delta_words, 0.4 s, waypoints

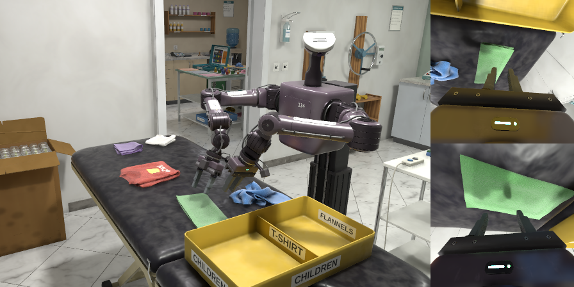R -49 654 1434, -37 89 -26, 67 6 -74, 63. L 58 573 1259, -45 88 15, -74 -27 -61, 25. Base. Camera 1576, 0 31 95, 100 -2 0

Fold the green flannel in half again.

R right 24 down 16 near 45 tipnear 2 cw 18 tipright 2 open 7 L right 17 up 16 away 12 tipaway 6 ccw 11 tipleft 6 B500500500
